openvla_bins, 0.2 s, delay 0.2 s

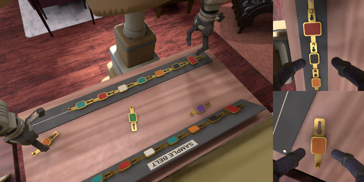R -348 180 583, -2 51 86, 78 55 -31, 44, tips 0 -30 146, 0 30 147. L 250 -190 707, -1 51 86, 43 78 -46, 43, tips 0 30 146, 0 -30 146. Base. Camera 644, 1 -51 -86

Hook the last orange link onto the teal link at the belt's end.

128 133 137 128 128 128 89 128 128 128 128 128 128 128 128 128 128 128 128 87 128 128 128 128 128 128 128 128 128
